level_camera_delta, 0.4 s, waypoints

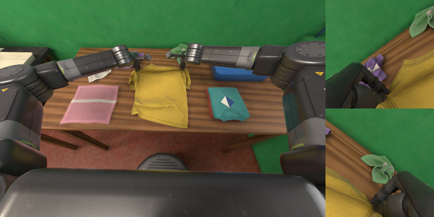R 118 467 553, 0 99 16, 7 -16 98, 0, tips 14 39 125, 24 45 124, 6 50 126, -10 43 56, -22 42 51. L -151 470 542, 0 99 16, 4 16 -99, 0, tips 14 -42 124, 25 -48 125, 6 -50 125, -10 -43 56, -22 -42 51. Base. Camera 566, 0 87 50, 100 0 0

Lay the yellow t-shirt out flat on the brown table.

R502538542505503500500t505536481i493486493m499484490r500500500l501499500 L500534544505497500500t505465481i493517491m498516490r500500500l501502502 B500499500
